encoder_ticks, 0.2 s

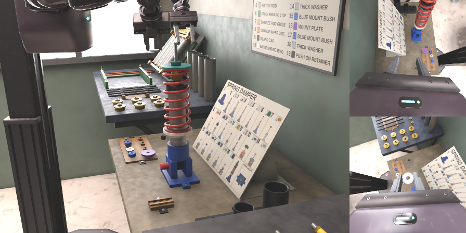R joints 90 59 -79 136 -60 15 -95, 345 -29 425, 0 61 -79, 100 0 0, 30. L joints 93 75 -84 112 -69 28 -127, 456 214 412, 8 -58 -81, -99 -13 0, 47. Torso joints 820. Base. Camera 409 -1225 575, 0 95 -31, 100 -1 -3
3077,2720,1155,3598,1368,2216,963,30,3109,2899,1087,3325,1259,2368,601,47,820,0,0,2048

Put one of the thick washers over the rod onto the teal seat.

3120,2757,1192,3554,1324,2318,930,19,3110,2898,1086,3324,1259,2368,601,47,820,0,0,2048
